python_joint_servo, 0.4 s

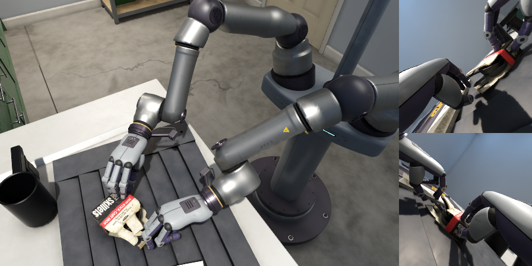R joints 6 59 88 -42 -41 4, 768 -179 71, 58 30 -76, 67 35 65, 22, tips 17 32 137, 24 71 138, 5 71 137, -13 67 133. L joints -21 71 66 26 -31 -48, 784 -25 59, 62 -5 -78, -74 30 -60, 21, tips 17 -33 137, 24 -70 138, 6 -70 138, -11 -30 88. Camera 885 215 745, -45 -46 -77, -72 70 1
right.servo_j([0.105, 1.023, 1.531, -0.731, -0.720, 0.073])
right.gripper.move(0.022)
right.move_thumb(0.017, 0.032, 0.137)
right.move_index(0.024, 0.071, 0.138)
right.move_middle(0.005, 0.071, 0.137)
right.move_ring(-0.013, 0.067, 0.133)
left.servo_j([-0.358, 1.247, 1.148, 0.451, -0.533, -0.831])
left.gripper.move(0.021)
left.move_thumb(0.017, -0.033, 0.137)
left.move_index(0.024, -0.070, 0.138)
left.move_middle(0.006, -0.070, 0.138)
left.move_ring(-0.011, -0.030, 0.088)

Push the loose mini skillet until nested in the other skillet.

right.servo_j([0.105, 1.027, 1.527, -0.732, -0.718, 0.073])
right.gripper.move(0.008)
right.move_thumb(0.015, 0.035, 0.136)
right.move_index(0.024, 0.067, 0.137)
right.move_middle(0.005, 0.070, 0.137)
right.move_ring(-0.013, 0.068, 0.133)
left.servo_j([-0.350, 1.244, 1.160, 0.430, -0.539, -0.814])
left.move_thumb(0.017, -0.034, 0.136)
left.move_index(0.024, -0.071, 0.138)
left.move_middle(0.005, -0.070, 0.138)
